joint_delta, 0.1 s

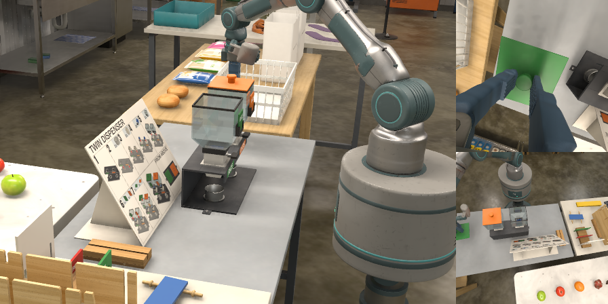R joints 28 49 67 -5 60 -40, 646 -346 228, 2 -9 -100, -25 96 -10, 28. Torso joints 203. Base. Camera -145 1697 888, 34 -86 -38, -92 -38 4

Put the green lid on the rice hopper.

R474438523500543528472 B500500500
